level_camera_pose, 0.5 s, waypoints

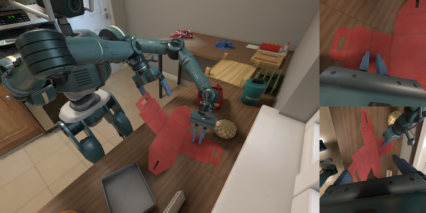R -16 388 520, 45 86 -23, 77 -51 -39, 110. L 160 566 419, -26 82 -50, -89 -1 45, 19. Base. Camera 583, -1 65 76, 100 2 0
R496597380545586477577449461110 L540642355474582450411499545019 B500500500

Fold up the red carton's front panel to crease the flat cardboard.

R517580369551582473573442463110 L540643355473583451411499546019
